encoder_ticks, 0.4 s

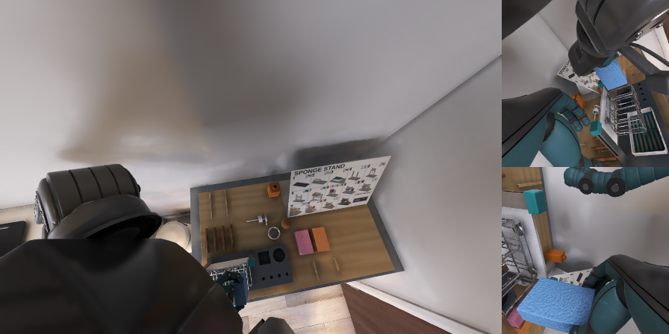R joints -19 31 -104 131 -96 -93 8, 76 -45 296, 74 -46 -49, 55 83 5, 49, tips 15 15 125, 24 79 126, 6 79 126, -10 41 64. L joints -42 41 -103 129 -99 -98 87, -78 74 270, 20 2 -98, -98 8 -20, 52, tips 15 -13 125, 23 -81 126, 7 -80 125, -10 -40 66. Torso joints 707. Base. Camera 197 45 887, 25 30 -92, 77 -64 0
1827,2405,864,3536,956,985,2143,49,15,15,125,24,79,126,6,79,126,-10,41,64,1570,2515,879,3511,927,934,3041,52,15,-13,125,23,-81,126,7,-80,125,-10,-40,66,707,0,0,2048

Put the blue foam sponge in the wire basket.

1835,2420,867,3530,990,1010,2179,34,15,17,125,24,77,126,6,78,125,-10,41,63,1570,2515,879,3510,927,934,3041,52,15,-13,125,23,-80,126,7,-80,125,-10,-40,66,707,0,0,2048
